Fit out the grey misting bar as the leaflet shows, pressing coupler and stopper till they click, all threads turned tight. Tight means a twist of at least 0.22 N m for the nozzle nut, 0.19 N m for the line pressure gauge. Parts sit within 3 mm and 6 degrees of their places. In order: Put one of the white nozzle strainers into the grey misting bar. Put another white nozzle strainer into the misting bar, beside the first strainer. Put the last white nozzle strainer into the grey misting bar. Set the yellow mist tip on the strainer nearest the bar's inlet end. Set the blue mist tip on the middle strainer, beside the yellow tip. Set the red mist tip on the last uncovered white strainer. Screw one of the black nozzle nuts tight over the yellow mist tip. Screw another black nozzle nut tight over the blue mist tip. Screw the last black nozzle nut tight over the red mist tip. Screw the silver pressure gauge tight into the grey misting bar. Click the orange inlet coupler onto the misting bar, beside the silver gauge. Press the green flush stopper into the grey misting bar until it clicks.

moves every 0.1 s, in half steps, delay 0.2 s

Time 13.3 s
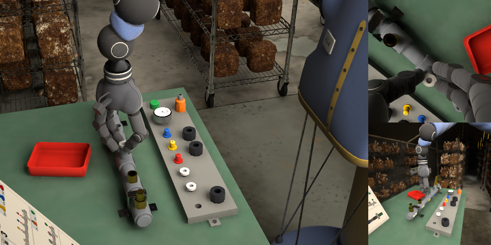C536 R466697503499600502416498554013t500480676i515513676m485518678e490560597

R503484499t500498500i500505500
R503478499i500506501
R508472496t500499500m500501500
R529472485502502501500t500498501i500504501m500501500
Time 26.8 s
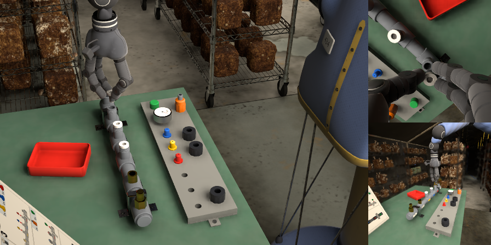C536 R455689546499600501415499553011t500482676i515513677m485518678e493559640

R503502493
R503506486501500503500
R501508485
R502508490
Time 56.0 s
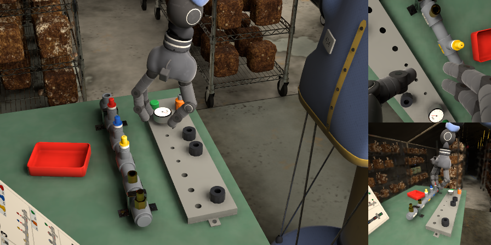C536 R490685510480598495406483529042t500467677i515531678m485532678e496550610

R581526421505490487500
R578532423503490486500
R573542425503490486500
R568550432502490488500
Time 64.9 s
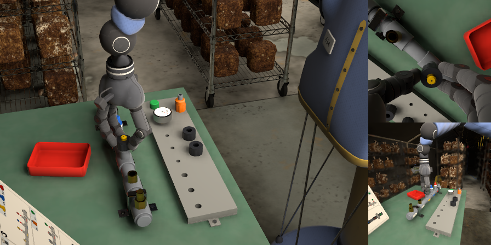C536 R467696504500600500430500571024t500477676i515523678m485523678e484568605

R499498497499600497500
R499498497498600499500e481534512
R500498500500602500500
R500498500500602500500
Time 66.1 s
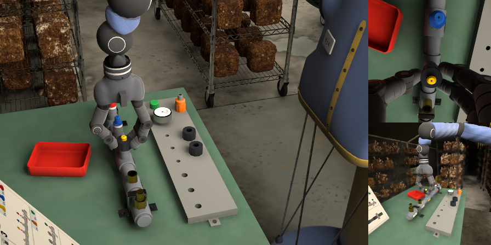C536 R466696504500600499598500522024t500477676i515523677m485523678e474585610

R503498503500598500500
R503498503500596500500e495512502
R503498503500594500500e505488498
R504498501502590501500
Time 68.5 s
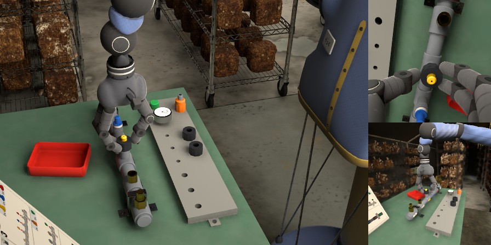C536 R467696505500600500411500454028t500475676i515526678m485525679e473587611

R500496500500404500500i500503500m500503500
R501496498499402502500i500502500e510476497
R501498498499404502500i500501500
R500496500501404503500
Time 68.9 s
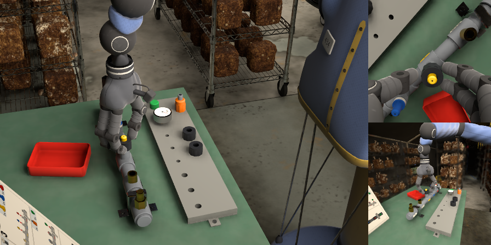C536 R467697506500600500454500411037t500470676i515529678m485529678e475584611

R501498498502402501500e511478493
R501498498500402500500
R499496497500400500500e515474495
R498498499499398502500
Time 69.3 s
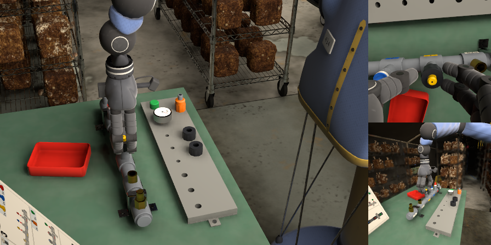C536 R467697506500600500524500403037t500470676i515530678m485529678e477578609

R500496496499398502500e515474489
R501498496499400502500
R501498496501400503500e516474485
R501498496502400501500
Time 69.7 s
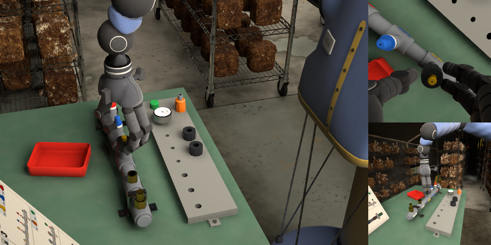C536 R466696505500600499583499445037t500470676i515530678m485529678e481572608

R502496494500398500500e517472483
R501496496499398502500
R505498498499398502500
R505498498500400500500e520472480
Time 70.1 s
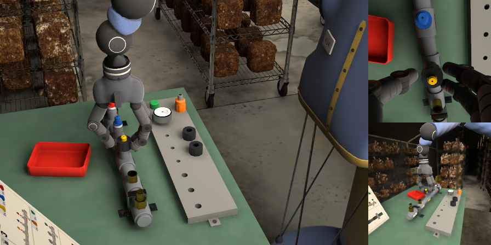C536 R466696505501600499599499517037t500470676i515530678m485529678e485566605

R504496495500400500500
R504496495499398502500
R505498498499400502500e523474479
R504498500499400502500
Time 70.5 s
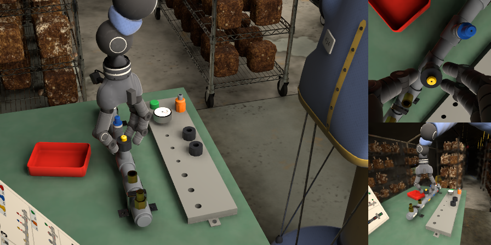C536 R466696504501600500561500579037t500470676i515530678m485529678e490559601

R505498498499396502500
R505498498500394500500e530470473
R504498500502396501500
R506496500501394503500
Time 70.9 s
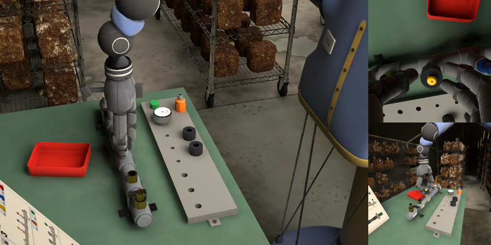C536 R467697504501600500491500600037t500470676i515530678m485529678e495553597

R506496500499394502500
R504498501500394500500e530474473
R503498503500394500500
R502496501500394500500
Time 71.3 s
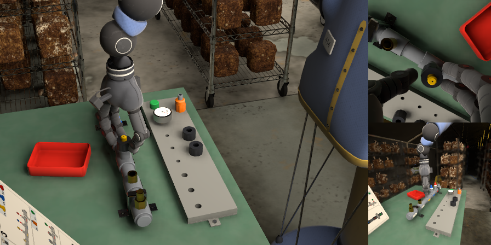C536 R468696504500600500423500564037t500470676i515530678m485529678e503546591

R504498501500410500500
R503498499500450500500
hold
hold
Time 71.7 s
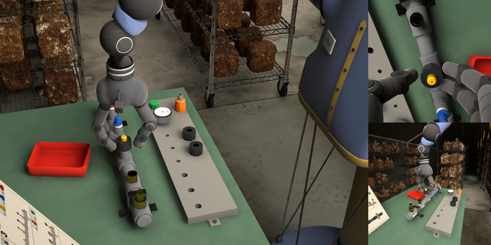C536 R468697505500600500400500500037t500470676i515530678m485529678e509540585

hold
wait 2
R504496500
R504494500
Re502500494
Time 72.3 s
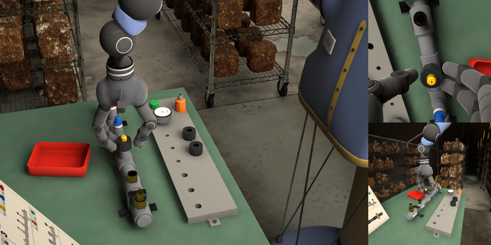C536 R468697505500600500400500498037t500470676i515530678m485529678e510540584

hold
hold
R501498496499516502500t500502500i500497500m500497500e471522521
R501498496499538502500t500510500i500489500m500488500e439548548
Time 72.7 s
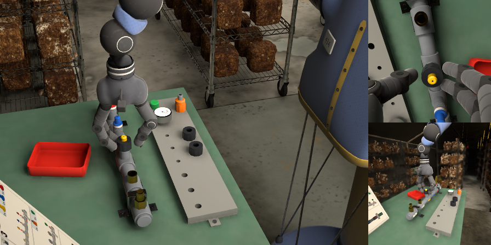C536 R468696505501600500400501498037t500470676i515530678m485529678e511539584

R501500498500568500500t500505500i500496500m500496500e411576567
R501498498501592498500t500504498i500497498m500495497e422576554
R503498497501604498500t500512495i500491496m500488495
R504498495502606501500t500523490i500484494m500482493
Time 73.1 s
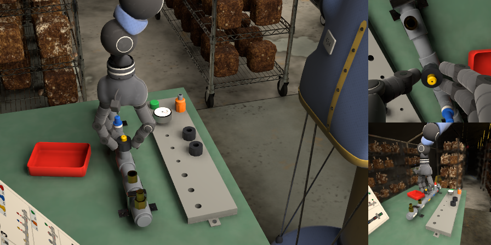C536 R468696504500600500403500525028t500475677i515525679m485526679e500547593

R502496494502604501500t500523490i500484494
R501496496500602500500t500524490i500481494m500481494e472536513
R501496498500602500500i500480493m500480493
R501496498500600500500
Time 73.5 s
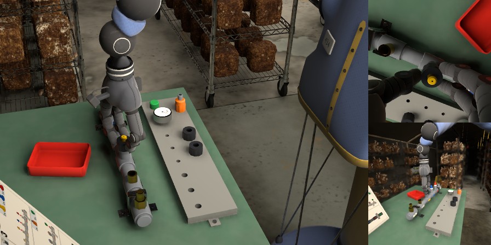C536 R467696504500600501456500590025t500477675i515524677m485524677e490559600

R501496498500600500500e474534512
R500496500500600500500
R500496500500602500500
R500496500500602500500e478536513
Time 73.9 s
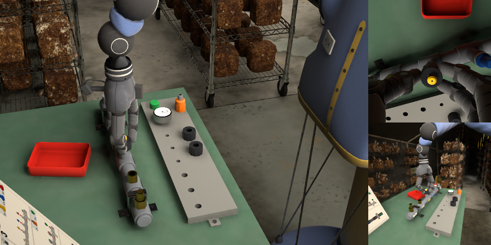C536 R467696504500600500528499596024t500477675i515524677m485523677e485566603

R502496501500600500500
R502496501500596500500e481532510
R501496503501592498500e490518505
R501496503501592498500e494512504
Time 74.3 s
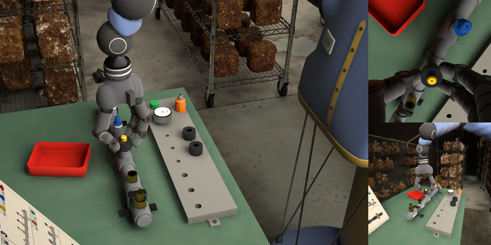C536 R466697504500600500585500552024t500476675i515523677m485523677e481573606

R504496501500598500500
R504496501500600500500e484530509
R503496503500600500500m500482494
R504496501500600500500
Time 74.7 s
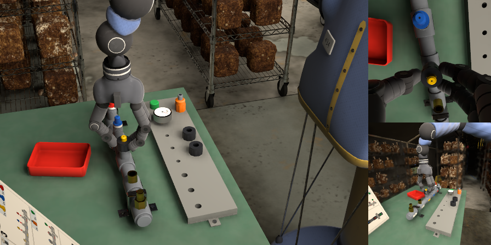C536 R466697505501600500600499494024t500476675i515523677m485523677e480575608

R506496502501600498500e485530507
R506496502501598498500
R506496500502596501500
R506496500500596500500e489526502
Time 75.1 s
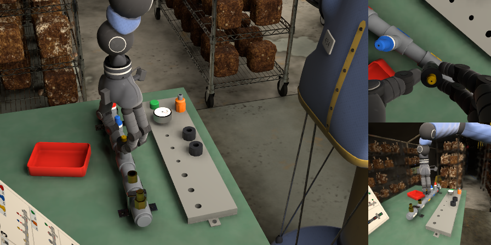C536 R466697505501600499570499429024t500477675i515523677m485523678e476581610

R506496500501596498500
R506496500501596498500
R507496498500596500500e491524501
R507496498500598500500
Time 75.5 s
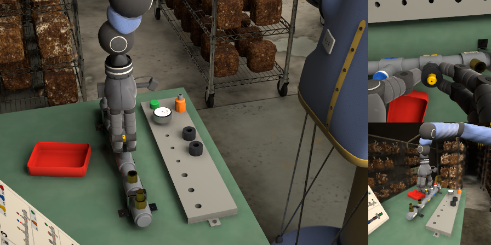C536 R467697506500600499506499400024t500477675i515524677m485524678e474586611

R507496498500598500500
R505496498501594498500e493520497
R506496496501590498500e503492493
R506496496500572500500e507480492
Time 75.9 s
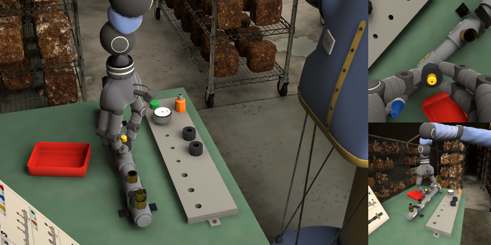C536 R467697505500600499439499420024t500477675i515524677m485524678e472591612

R503496497500538500500
hold
hold
hold
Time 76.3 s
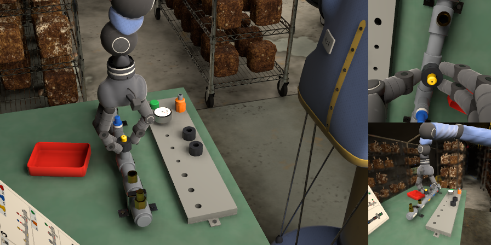C536 R468697505500600500409500459024t500477675i515524677m485524678e473589611

hold
R503496499500504500500t500513495i500489497m500489497e503492497
R503496499500508500500t500501500i500499500m500499500e508484496
R503496499500492500500t500499500i500501500m500501500e506486496
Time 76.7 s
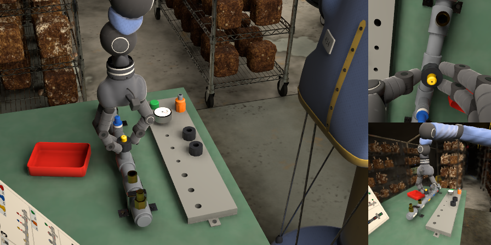C536 R468697505500600500408500460024t500477675i515524677m485523678e473589611

R503496499500468500500t500498500i500502500m500502500
R503498499500438500500t500497500i500503500m500503500
R502498501502416501500e508484496
R501498503501404503500i500501500
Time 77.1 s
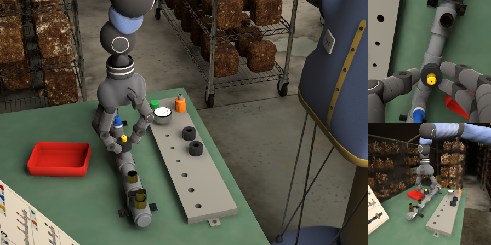C536 R468697505500600500419500441031t500474676i515527678m485527678e474585610

R502498501499404502500t500498500i500501500m500502500e511476498
R500498500500402500500t500498500
R499496497500400500500i500501500
R498498499499400502500t500498501e513476494
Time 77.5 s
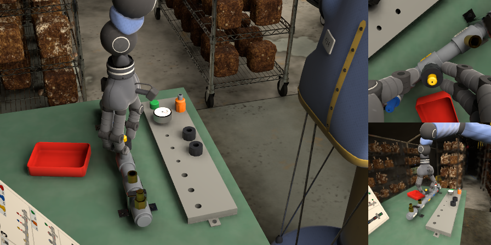C536 R467697506500600500468500405034t500471676i515528678m485528678e476581610

R499496497499400502500i500501500
R501496498502398501500
R501496498502398501500e515474489
R499498497499400502500
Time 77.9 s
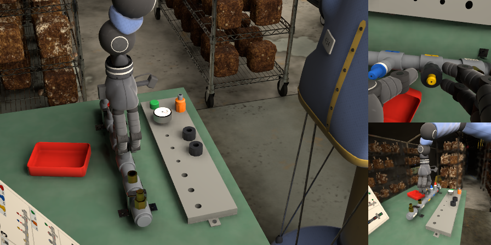C536 R467696505500600499541499409038t500469677i515529678m485529678e479575609

R501498496499400502500e517472489
R501498496500398500500
R501498496500398500500
R501496496499398502500e519472484
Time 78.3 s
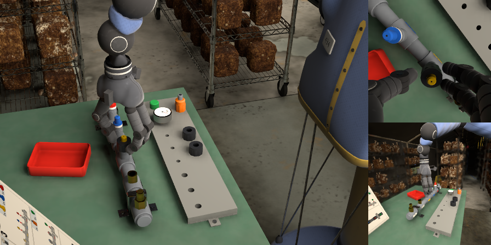C536 R466697505500600500595500469038t500469677i515529678m485529678e484567605

R503498497499398502500
R504496495499400502500
R503498497499400502500e521472478
R503496497499398502500
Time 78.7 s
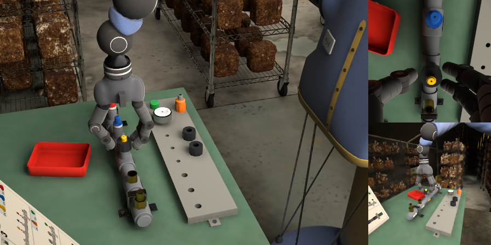C536 R466697504501600499594500534038t500469677i515529678m485529678e487562603

R506496496501398503500
R505498498502398501500e524474475
R505498498500400500500
R505498498500398500500e528472476
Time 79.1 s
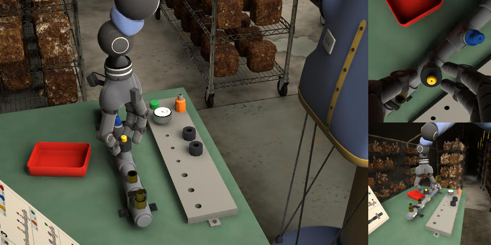C536 R467696504500600500546500589038t500469677i515529678m485529678e492556599

R504498500499396502500
R505496498499394502500
R506496500500394500500e530472473
R506498502500394500500
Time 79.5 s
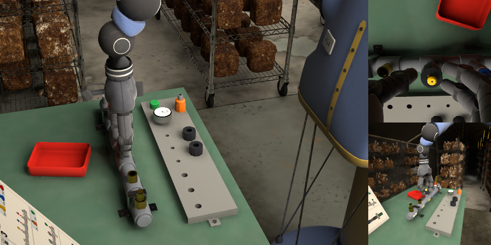C536 R467697504500600500472500596038t500469677i515529678m485529678e499549593

R504498501500394500500
R502498501499396502500e534476468
R504498501499396502500
R504496501500414500500
